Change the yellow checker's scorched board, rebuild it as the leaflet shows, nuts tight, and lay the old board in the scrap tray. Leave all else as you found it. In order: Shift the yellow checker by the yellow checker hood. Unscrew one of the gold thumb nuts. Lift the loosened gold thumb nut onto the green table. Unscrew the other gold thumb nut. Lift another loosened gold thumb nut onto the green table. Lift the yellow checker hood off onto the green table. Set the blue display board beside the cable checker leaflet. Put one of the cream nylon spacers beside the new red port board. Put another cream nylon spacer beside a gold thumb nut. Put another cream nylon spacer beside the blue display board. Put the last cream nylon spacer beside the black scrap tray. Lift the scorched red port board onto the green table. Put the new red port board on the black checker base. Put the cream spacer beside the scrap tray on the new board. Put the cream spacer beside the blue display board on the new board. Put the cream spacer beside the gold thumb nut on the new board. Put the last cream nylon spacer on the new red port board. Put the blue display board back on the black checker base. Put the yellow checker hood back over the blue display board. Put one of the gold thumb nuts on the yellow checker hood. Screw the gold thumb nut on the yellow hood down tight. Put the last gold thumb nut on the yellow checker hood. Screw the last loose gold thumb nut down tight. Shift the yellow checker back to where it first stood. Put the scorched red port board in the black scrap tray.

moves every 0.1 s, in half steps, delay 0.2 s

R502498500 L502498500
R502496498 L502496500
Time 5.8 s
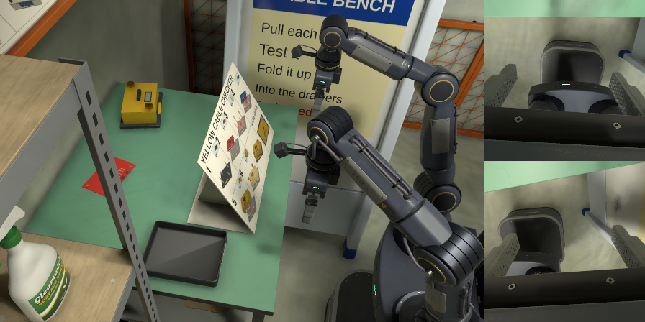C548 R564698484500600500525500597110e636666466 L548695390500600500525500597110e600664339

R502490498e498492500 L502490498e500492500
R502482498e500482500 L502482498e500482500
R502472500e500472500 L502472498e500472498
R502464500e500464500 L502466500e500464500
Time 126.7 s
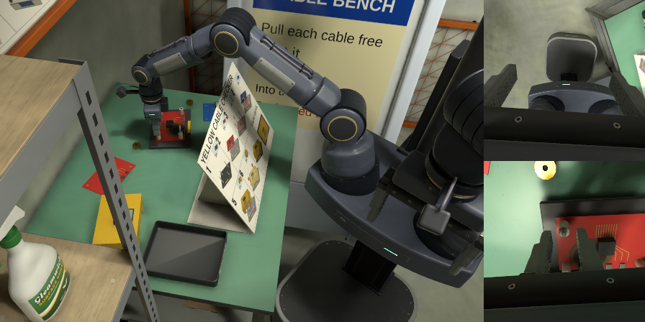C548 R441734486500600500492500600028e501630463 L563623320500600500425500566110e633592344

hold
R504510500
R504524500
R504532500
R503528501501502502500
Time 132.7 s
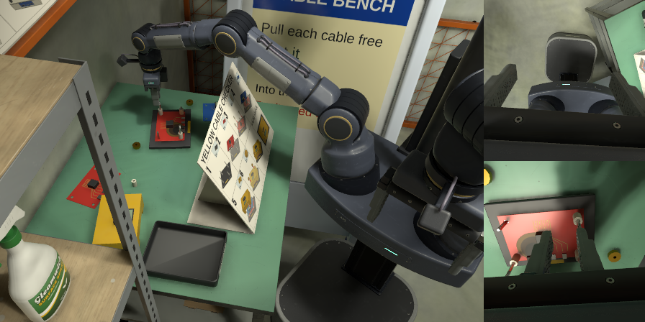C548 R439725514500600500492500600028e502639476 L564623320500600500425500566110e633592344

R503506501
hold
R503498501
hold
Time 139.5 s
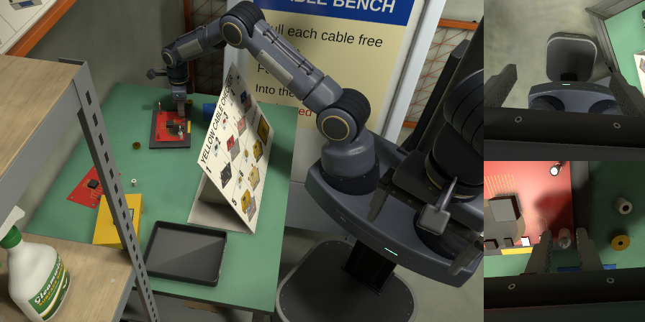C548 R457740517500600500492500600028e506634479 L564623320500600500425500566110e633592344

hold
R503498501
hold
hold
hold
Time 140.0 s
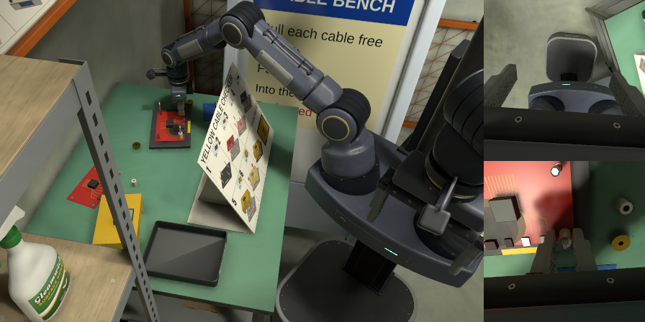C548 R457740517500600500492500600013e506634479 L564623320500600500425500566110e633592344

hold
R503484501
R503468501
R502454499
R507450501
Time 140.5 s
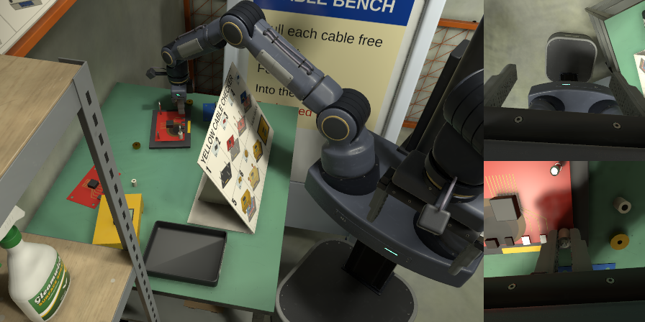C548 R457736517500600500492500600013e507632479 L564623320500600500425500566110e633592344

R532462516
R559480532
R580506542
R584524542
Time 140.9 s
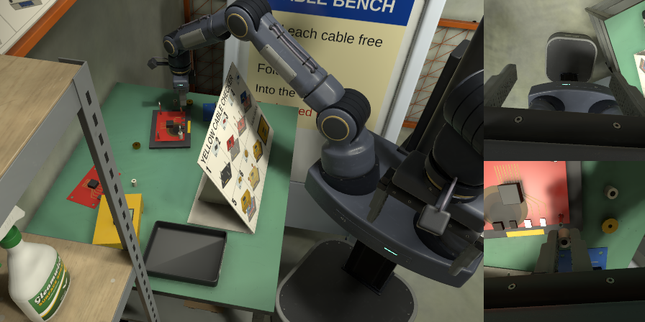C548 R463730520500600500492500600013e511626479 L563623320500600500425500566110e633592344

R588532540
R590530539
R594524535
R598516529
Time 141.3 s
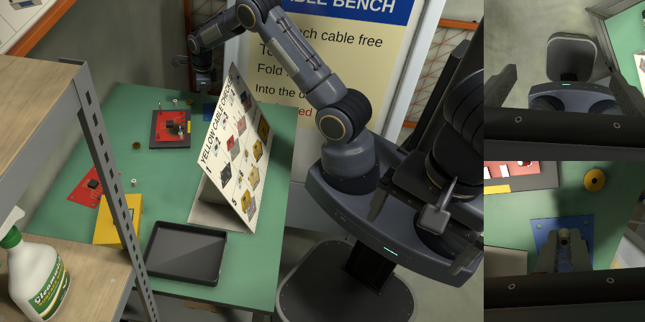C548 R483737530500600500492500600013e517624485 L564623320500600500425500566110e633592344

R603508517
R603500506
R601498489
R597502476
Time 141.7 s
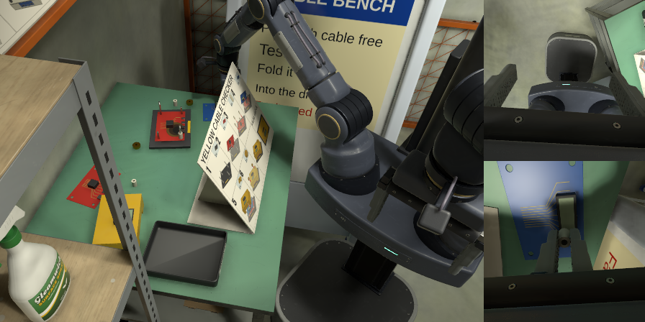C548 R504739533500600500492500600013e525620489 L564623320500600500425500566110e633592344

R580518468
R559532470
R533530482
R513518494
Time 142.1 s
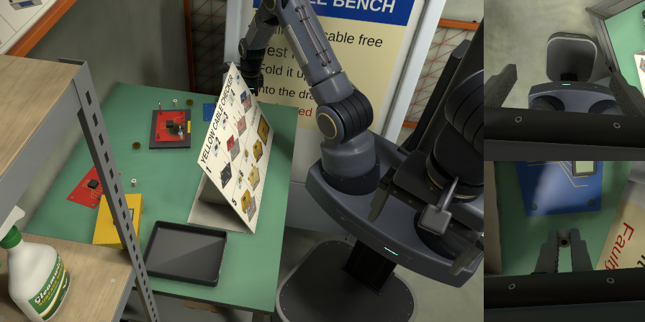C548 R518742527500600500492500600013e531616490 L564623320500600500425500566110e633592344

R504510498
R502506499500500500515
R502502499
hold
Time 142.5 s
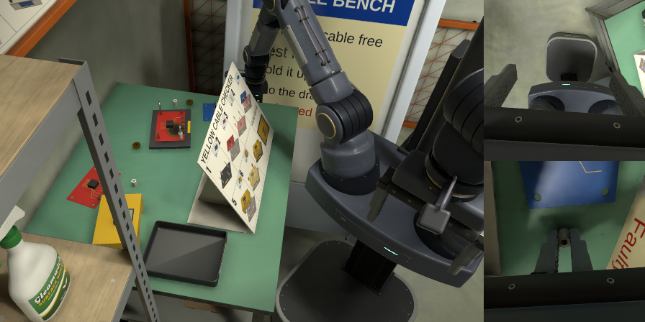C548 R519746526500600500492500600013e530618491 L564623320500600500425500566110e633592344

hold
hold
hold
hold
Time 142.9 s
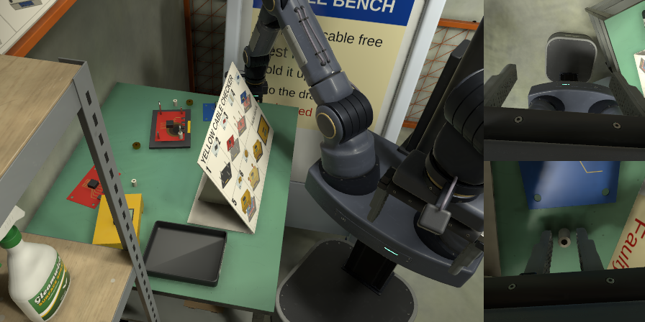C548 R519746527500600500492500600028e530618491 L564623320500600500425500566110e633592344

hold
R502472499
R496446502
R468432507501494502500
R437438512498486501500
R411450518498482501500
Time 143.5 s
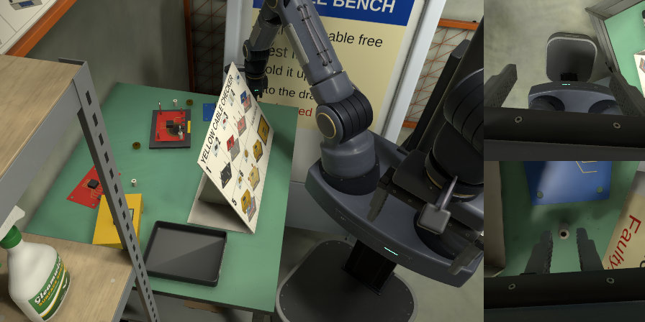C548 R516737527500600500491500600028e532613487 L564623320500600500425500566110e633592344

R398462522500482500500
R395472521500484500500
R395474521500484500500
R394474519500484500500
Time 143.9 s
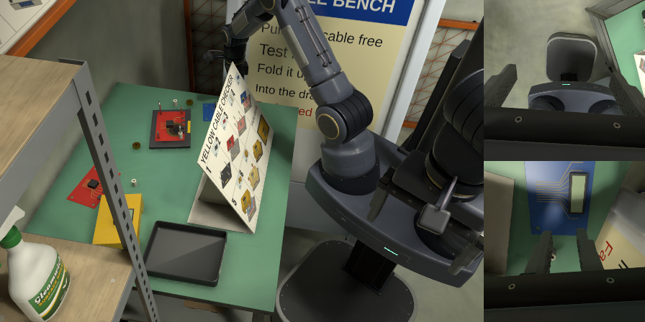C548 R493728532500600500477500597028e527615485 L563623320500600500425500566110e633592344

R397476511501484502500
R404482484501482502500
R420492449501482502500
R445500418500482500500
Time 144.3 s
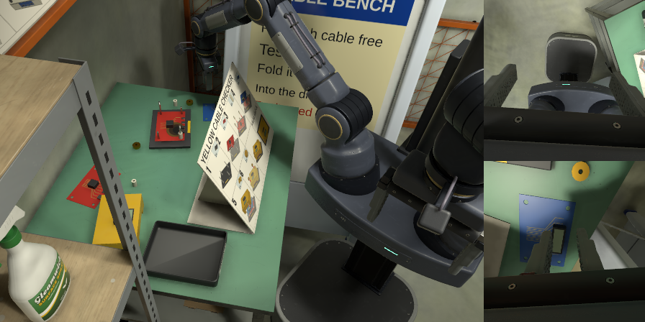C548 R472724531500600500465500594028e519622485 L564623320500600500425500566110e633592344

R467506398500484500500
R476506390501484502500
R479506386501484502500
R481508390500484500500
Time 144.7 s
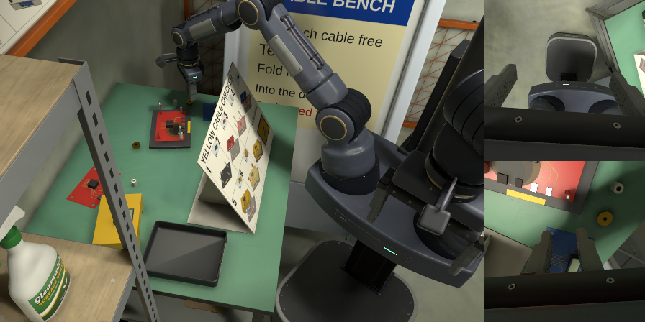C548 R464725510500600500454500589028e516619477 L564623320500600500425500566110e633592344

R481508396500484500500
R484506410498486501500
R489502434498490501500
R497500466500494500500
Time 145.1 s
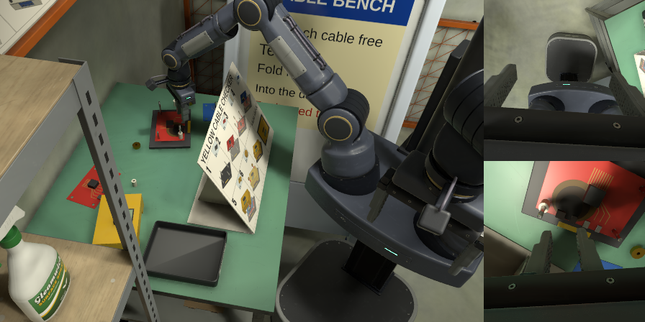C548 R460727490500600500445500583028e514616469 L563623320500600500425500566110e633592344

hold
hold
hold
hold
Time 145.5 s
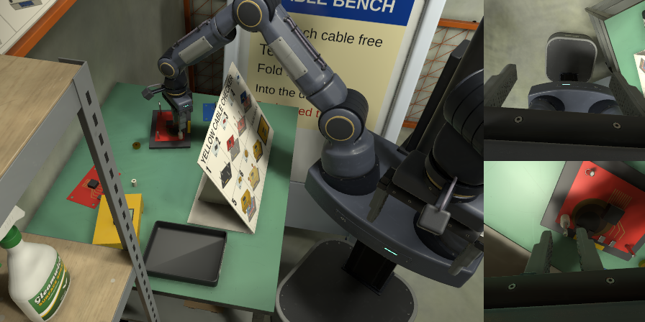C548 R459727487500600500443500582028e514615468 L564623320500600500425500566110e633592344

R503512501
R503530501
R503544501
R500548500
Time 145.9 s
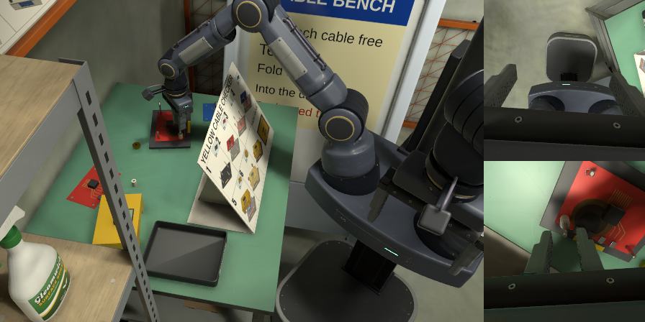C548 R459730487500600500443500582028e512617468 L564623320500600500425500566110e633592344

R500544500
R503534501
R504518500
hold
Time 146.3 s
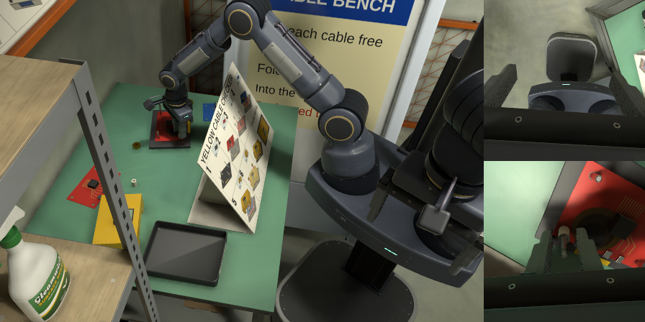C548 R459740487500600500443500582028e508623470 L563623320500600500425500566110e633592344

hold
R503498501498500501472
hold
R503498501500500500500
hold
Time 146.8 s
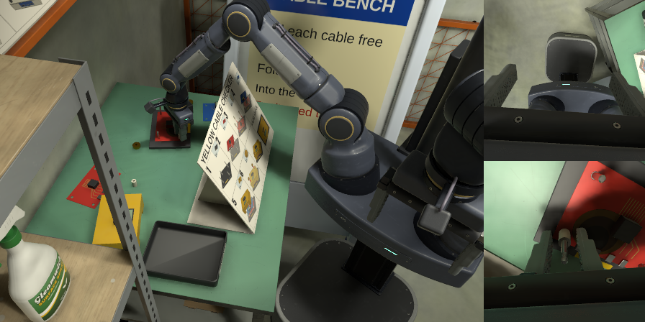C548 R459740487500600499443500582028e508623470 L564623320500600500425500566110e633592344

hold
hold
hold
hold
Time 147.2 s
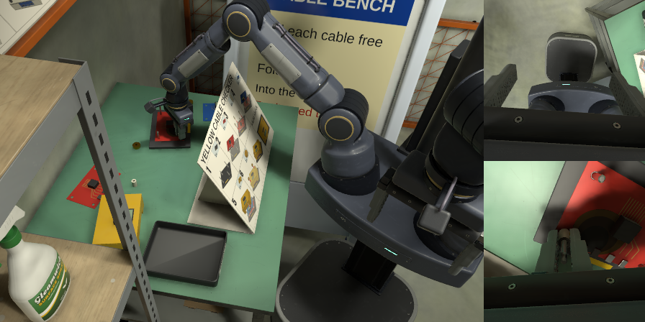C548 R459740487500600500443500582012e508623470 L564623320500600500425500566110e633592344

R502480499
R502462499
R503446501
R503438501
R502434499
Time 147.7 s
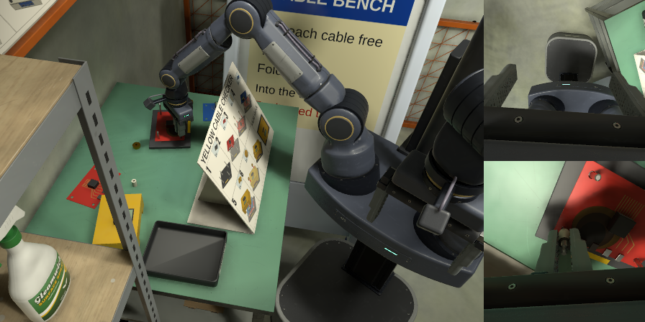C548 R459732487500600500443500582012e511619469 L564623320500600500425500566110e633592344

R501438493
R497454466500508500500
R491472434500514500500
R487492407500516500500
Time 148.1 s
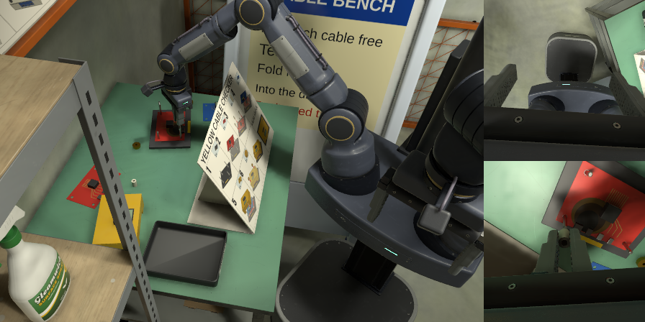C548 R459722485500600500445500584012e516613466 L564623320500600500425500566110e633592344

R486506400500518500500
R485514399500518500500e483506468
R485516399500518500500
R487516398498518501500
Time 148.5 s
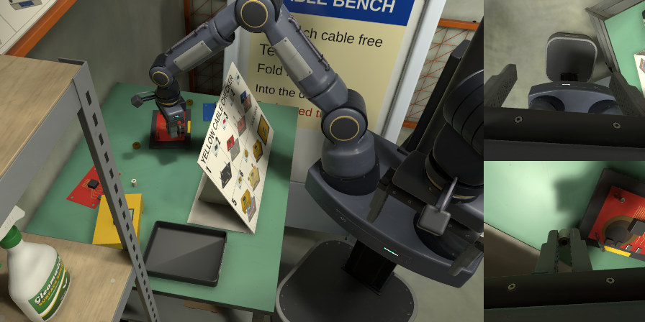C548 R455723465500600500456500590012e514612459 L563623320500600500425500566110e633592344

R488514400498518501500
R487516398498518501500
R484516397500520500500
R485516399500520500500
